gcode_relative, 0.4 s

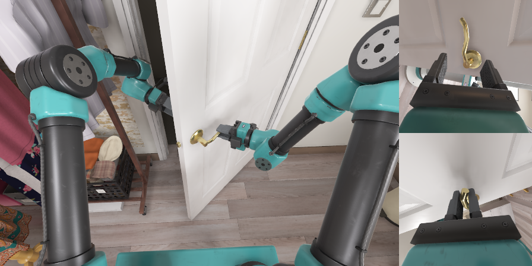R 523 -106 931, 50 85 -17, -22 -7 -97, 15. L 625 75 954, -40 -85 -34, -49 -12 86, 70. Camera 47 -3 1496, 64 -3 -77, -4 -100 0

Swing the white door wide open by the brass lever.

T1 G91 G1 X0.0 Y0.0 Z0.0 A0.0 B0.0 C0.0 S0.0
T2 G91 G1 X-20.7 Y-55.5 Z-19.5 A0.0 B0.0 C0.0 S32.0
